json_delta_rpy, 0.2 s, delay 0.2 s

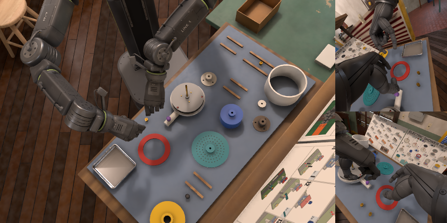R 623 -237 1035, -22 32 -92, 82 57 0, 16, tips 13 20 105, 13 59 106, 5 36 62, -8 34 55, -18 34 49. L 577 -174 1007, 1 -17 -98, -85 52 -10, 15, tips 14 -20 90, 14 -59 92, 5 -36 63, -8 -34 56, -18 -33 51. Base. Camera 983 -206 1904, -37 8 -92, 45 89 -11

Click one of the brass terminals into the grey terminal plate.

{"left": {"position": {"x": -5.9, "y": -9.5, "z": -33.6}}}
